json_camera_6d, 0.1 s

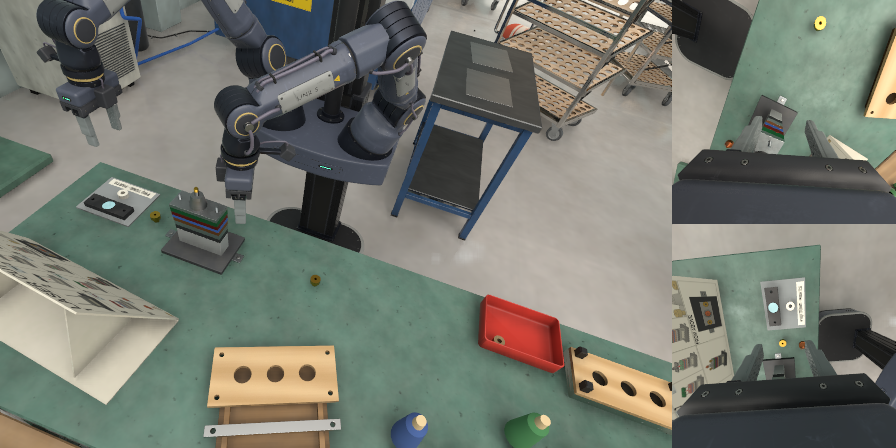R -504 -200 827, -16 67 72, 30 -67 68, 60. L -198 -38 801, -15 67 72, 7 74 -67, 62. Base. Camera 1576, 16 -67 -73
{"right": {"position": [-0.504, -0.200, 0.827], "rotation": [-0.940, -0.327, 0.098, 0.303, -0.666, 0.682], "gripper": 0.060}, "left": {"position": [-0.198, -0.038, 0.801], "rotation": [0.985, 0.051, 0.164, 0.074, 0.738, -0.671], "gripper": 0.062}, "base": [0.000, 0.000, 0.000]}

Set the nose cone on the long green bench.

{"right": {"position": [-0.504, -0.200, 0.826], "rotation": [-0.940, -0.327, 0.098, 0.303, -0.666, 0.682], "gripper": 0.060}, "left": {"position": [-0.239, -0.069, 0.788], "rotation": [0.982, 0.184, 0.038, -0.107, 0.717, -0.689], "gripper": 0.062}, "base": [0.000, 0.000, 0.000]}
